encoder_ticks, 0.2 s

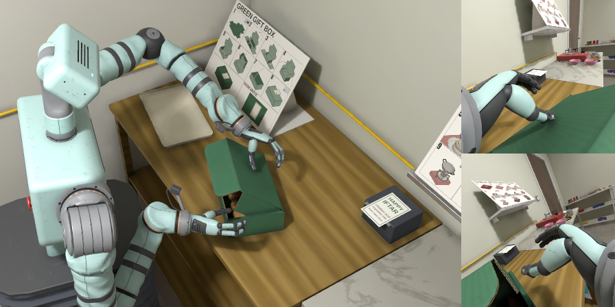R joints -3 11 -46 130 -48 -87 161, 395 -127 146, 94 25 -25, 29 -94 15, 53, tips 12 7 105, 18 72 105, 3 72 106. L joints 82 54 -93 97 14 -4 119, 539 26 143, -6 -67 -74, -90 36 -25, 52, tips 13 -7 105, 17 -72 105, 4 -72 105. Torso joints 269. Base. Camera 65 -1131 1372, 22 69 -69, 95 -32 -2
2010,2173,1524,3524,1501,1054,3878,53,12,7,105,18,72,105,3,72,106,2976,2666,990,3154,2210,2005,3402,52,13,-7,105,17,-72,105,4,-72,105,269,0,0,2048

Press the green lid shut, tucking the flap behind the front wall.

2058,2192,1522,3577,1550,1033,3729,53,12,6,105,18,72,105,3,72,105,2973,2665,993,3155,2210,2002,3402,55,12,-5,105,17,-72,105,4,-72,105,268,0,0,2048
